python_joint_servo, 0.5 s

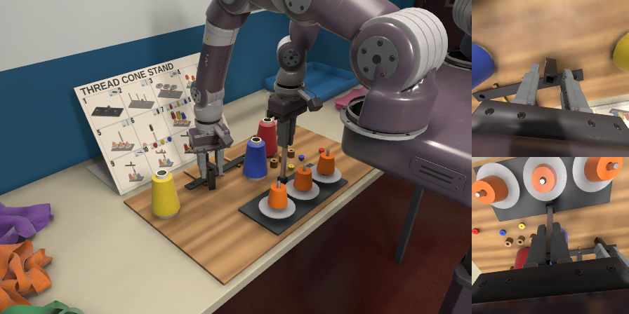R joints -38 32 44 82 0 22 37, 357 47 160, -1 0 -100, -1 100 0, 9. L joints -1 67 14 79 0 20 -23, 492 180 67, -1 0 -100, 42 91 0, 35. Torso joints 861. Base. Camera -178 746 656, 61 -59 -53, -70 -71 0
right.servo_j([-0.671, 0.557, 0.775, 1.433, 0.005, 0.379, 0.652])
right.gripper.move(0.009)
left.servo_j([-0.023, 1.171, 0.250, 1.381, 0.002, 0.347, -0.408])
left.gripper.move(0.035)
torso.move(0.861)
base.move(0.000, 0.000, 0.000)

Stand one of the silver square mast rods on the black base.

right.servo_j([-0.672, 0.593, 0.781, 1.411, 0.003, 0.359, 0.656])
right.gripper.move(0.000)
left.servo_j([-0.024, 1.188, 0.250, 1.366, 0.002, 0.344, -0.408])
